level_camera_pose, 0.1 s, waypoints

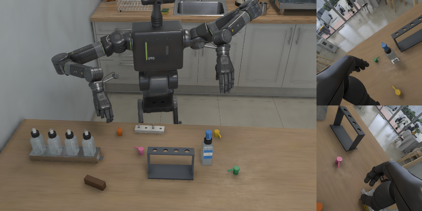R -268 961 1270, 1 100 -2, 41 -2 -91, 25, tips 15 27 125, 24 67 125, 6 67 125, -10 40 66, -22 39 59. L 280 827 1346, 0 100 0, -7 0 100, 96, tips 15 12 123, 21 -106 124, 4 -106 125, -13 -107 122, -28 -104 102. Base. Camera 2014, -1 57 82, 100 2 0
R433740567501600498541498409025t500500500i500500500m500500500r500500500l500500500 L570707587500600500493500600096t500500500i500500500m500500500r500500500l500500500 B500500500

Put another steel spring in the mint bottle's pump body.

R461761593500600501565501424026l500500499 B500500499
